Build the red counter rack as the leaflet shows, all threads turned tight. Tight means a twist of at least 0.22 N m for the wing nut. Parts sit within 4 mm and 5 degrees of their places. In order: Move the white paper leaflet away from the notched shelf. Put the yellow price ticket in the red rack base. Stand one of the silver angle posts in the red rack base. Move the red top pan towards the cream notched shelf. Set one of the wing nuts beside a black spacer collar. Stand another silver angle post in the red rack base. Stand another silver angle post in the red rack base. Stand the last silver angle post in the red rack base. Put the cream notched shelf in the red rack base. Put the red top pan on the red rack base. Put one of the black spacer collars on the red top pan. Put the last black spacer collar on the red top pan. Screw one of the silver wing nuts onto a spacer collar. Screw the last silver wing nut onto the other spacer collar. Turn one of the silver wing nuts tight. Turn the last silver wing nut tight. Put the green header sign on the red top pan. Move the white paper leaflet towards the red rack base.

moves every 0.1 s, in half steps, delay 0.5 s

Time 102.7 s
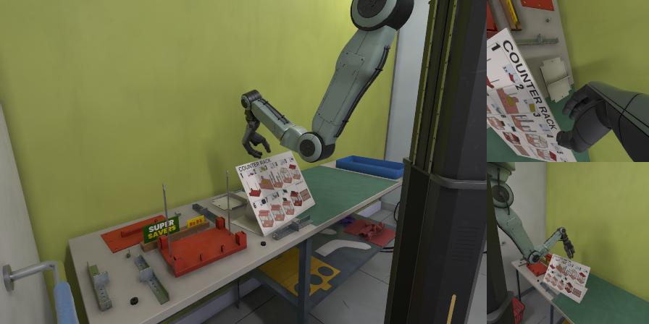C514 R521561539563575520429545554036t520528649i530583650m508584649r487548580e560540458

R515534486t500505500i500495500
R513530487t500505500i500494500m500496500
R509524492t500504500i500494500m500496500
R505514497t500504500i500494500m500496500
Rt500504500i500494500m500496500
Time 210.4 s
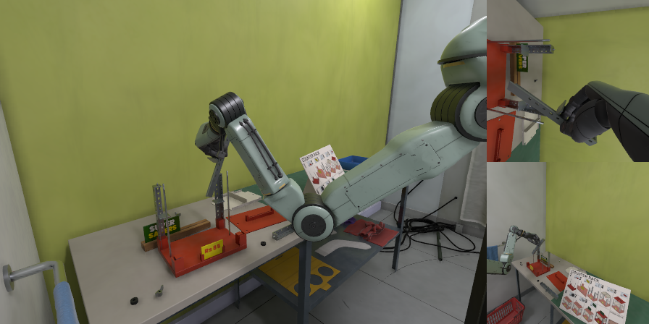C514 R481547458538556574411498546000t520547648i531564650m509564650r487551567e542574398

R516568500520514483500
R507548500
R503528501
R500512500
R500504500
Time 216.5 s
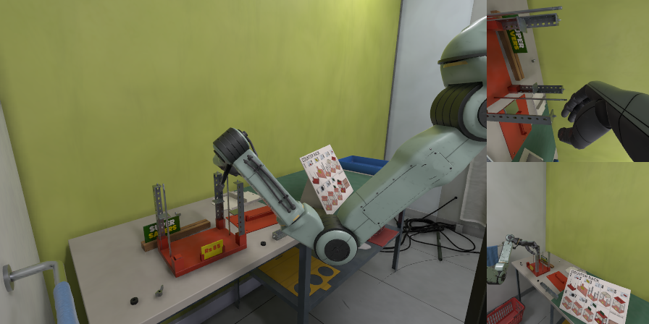C514 R497561455544563563430480569022t519535649i530576650m508577650r487548580e554587392

R580588531480500505500
R578592528482502501500
R574594525483502499500
R567592522484502496500
R561590519485502495500
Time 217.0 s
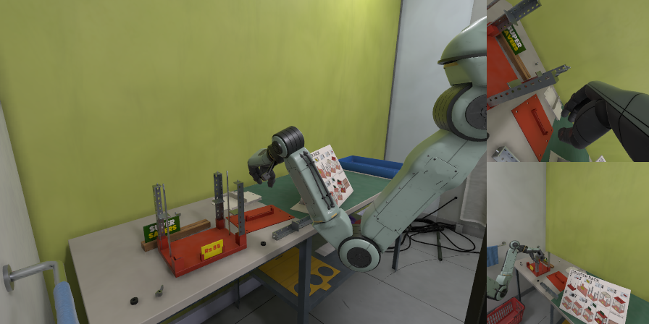C514 R520575468521584549431478569022t519535649i530576650m508577650r487548580e576600402

R547582516491502496500
R531570512495502499500
R517552508497502499500
R508536505
R501520502
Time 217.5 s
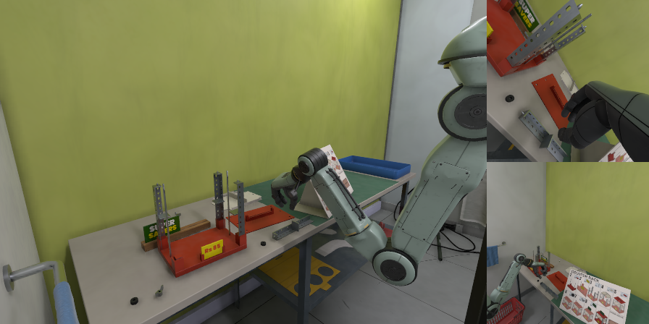C514 R541601474522592534432490572022t519535649i530577650m508577650r487548580e600609400

R500510500
hold
hold
R499512503
R501524506502498499500
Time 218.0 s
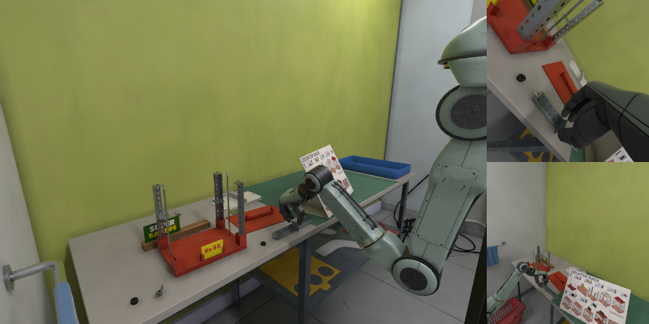C514 R547617477523593529433494574022t519535649i530577650m508577650r487548580e611611394

R501528506
R501526506
R500520504
R497512507
R489506513
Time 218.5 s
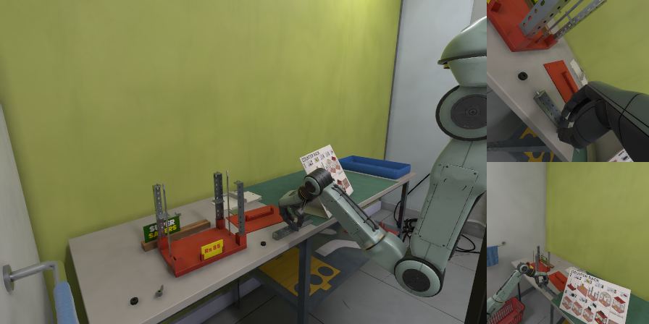C514 R547619477524593530432494573022t519535649i530577650m508577650r487548580e612611393

R484502519
R485502521
R485504521
R484504519
R484502517
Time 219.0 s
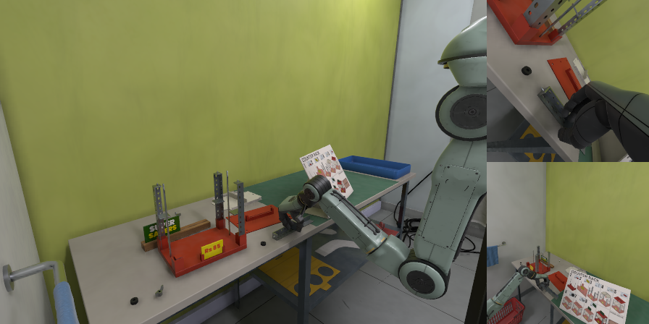C514 R547625479524592530432494573022t519535649i530576650m508577650r487548580e614612391

R488504512
R493508507
R495510503
R497510499
hold
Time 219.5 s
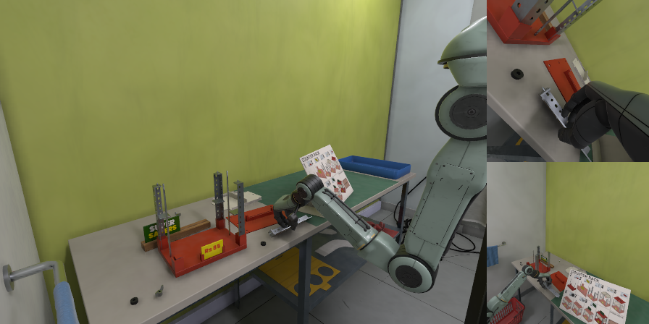C514 R542626485524592530432494573022t519535649i530576650m508577650r487548580e609611395

hold
R498504501500502500500t500502500i501499500m500499500
R495504503501504502500t500506500i500496500m500496500
hold
R498504501t500505500i500497501m500495501
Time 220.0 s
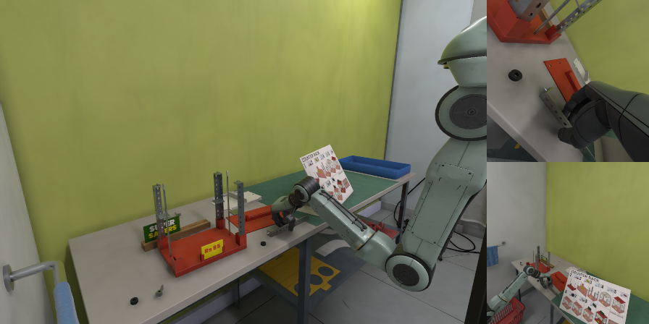C514 R540628486524592530432493573022t519535649i530576650m508577650r487548580e608611396

Rt500505500i501496500m500495500
Rt500505500i501496500m500495500
R502506499497500499500t500505500i500494500m500494500
Rt500505500i500495500m500495500
Rt500500499i500494500m500494500
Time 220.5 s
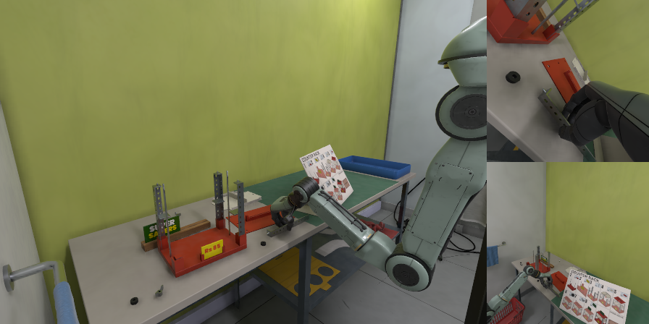C514 R540628486523592531433492574013t519540649i530573650m508573650r487548580e608611396

Rt500502499i500497499m500499499
Rt501509497i499496498m499497498r500500499
Rt502515495i499494497m499495496r500500496
Rt502518494i499493497m499493496
Rr500500496
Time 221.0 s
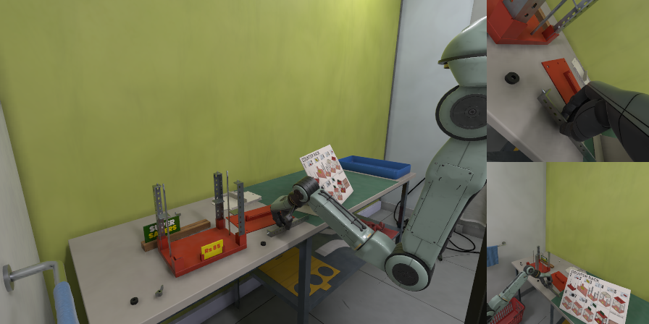C514 R540627487523593530434492574002t519545649i531568651m508565650r487548580e608610397

R500500500m499493497r500500497
R498478501r500500497
R495448496501500502500t501513496i499495499r500500497
R486426473497500511500t501511497i499496499m500494497r500501497
R474418446492500521500r500501497
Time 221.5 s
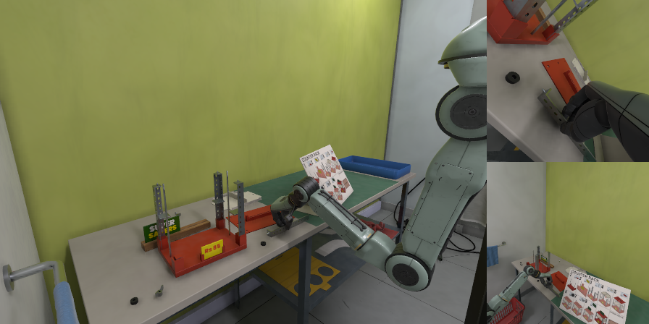C514 R540628486523593530434492574000t519547648i531565649m508564649r487548576e608611397

R463420424486500532500t501513496i498495498m500493497r500501497
R455432410482500536500t501515494i498494497m499492496r500501497
R450440406482500539500i498493497r500501498
R444444405480500540500r500502499
R440448405477498540500
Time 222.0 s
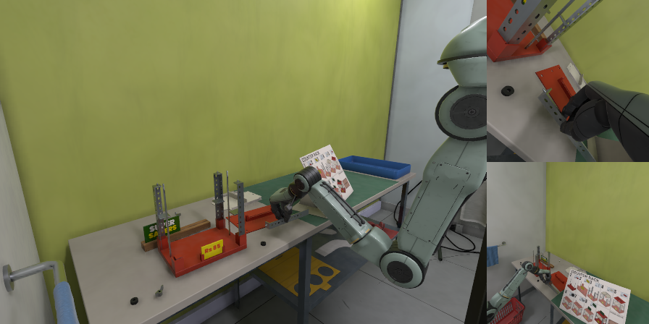C514 R537616482517594529434490574000t519548649i531565650m508565650r487549571e605610398

R435450409475498539500
R429450414474498537500
R425450419474496537500
R418450426472496538500
R409452436469496538500
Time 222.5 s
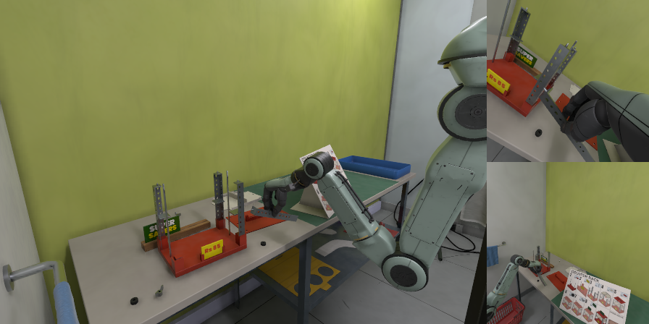C514 R522598457482598513440479577000t519548648i530566650m508565650r487551568e604610396

R402456447468496536500
R394456457468496536500
R389460467467496534500
R387468475466496532500
R385478484466496532500
